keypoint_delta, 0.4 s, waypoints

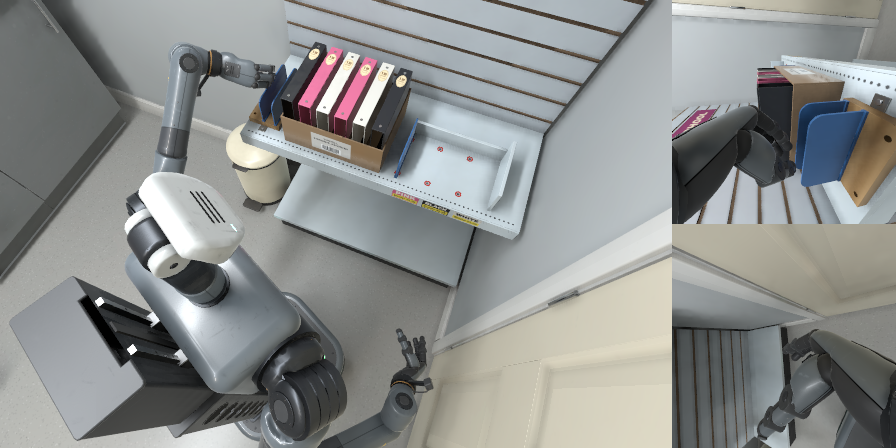R 210 1144 158, -9 17 98, 60 80 -8, 96, tips 17 -13 122, 29 106 123, 6 107 125, -18 107 121. L -207 827 835, 46 61 64, -85 10 52, 15, tips 17 -31 123, 25 -62 125, 6 -63 125, -14 -62 121. Base. Camera 1752, 0 91 41, 100 0 0

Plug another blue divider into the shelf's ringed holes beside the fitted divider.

R500500500 L509540517500499502500499503t500500500i500500499m500500500r500500500 B500500500
